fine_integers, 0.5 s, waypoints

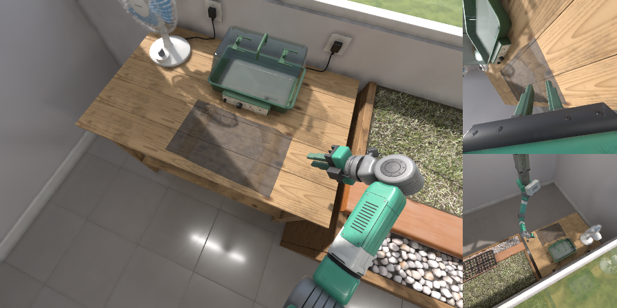R 542 -153 142, 23 59 -77, -29 -72 -64, 25. Base. Camera 252 21 725, 34 13 -93, 37 -93 0
54179,-15291,14242,-24156,4613,-1578,2475,0,0,0

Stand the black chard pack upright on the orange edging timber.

54926,-15596,15807,-23399,9661,-2887,2475,1,13,-1
